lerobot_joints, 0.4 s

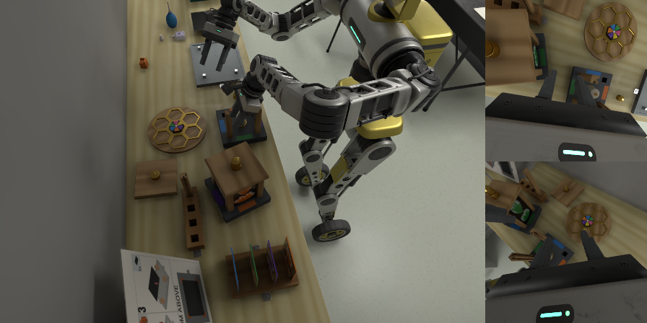R joints 35 27 -14 109 -122 90 -16, 515 -147 257, 46 54 -71, 77 -64 0, 54. L joints 106 23 -114 109 -107 68 93, 466 62 207, 40 1 -91, 4 -100 0, 36. Torso joints 473. Base. Camera 543 707 972, -8 -53 -84, -99 16 -1
{"right_j1.pos": 35.1, "right_j2.pos": 27.4, "right_j3.pos": -14.2, "right_j4.pos": 109.1, "right_j5.pos": -121.9, "right_j6.pos": 89.7, "right_j7.pos": -15.6, "right_grip.pos": 49, "left_j1.pos": 106.3, "left_j2.pos": 23.2, "left_j3.pos": -114.0, "left_j4.pos": 109.3, "left_j5.pos": -106.6, "left_j6.pos": 68.2, "left_j7.pos": 93.1, "left_grip.pos": 33, "t1.pos": 473.2, "forward.pos": 0.0, "left.pos": 0.0, "turn_left.pos": 0.0}

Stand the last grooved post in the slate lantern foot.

{"right_j1.pos": 35.2, "right_j2.pos": 27.4, "right_j3.pos": -14.2, "right_j4.pos": 109.1, "right_j5.pos": -121.9, "right_j6.pos": 89.7, "right_j7.pos": -15.6, "right_grip.pos": 49, "left_j1.pos": 105.0, "left_j2.pos": 30.2, "left_j3.pos": -116.0, "left_j4.pos": 96.7, "left_j5.pos": -103.0, "left_j6.pos": 61.8, "left_j7.pos": 73.7, "left_grip.pos": 33, "t1.pos": 473.2, "forward.pos": -0.1, "left.pos": 0.0, "turn_left.pos": 0.0}
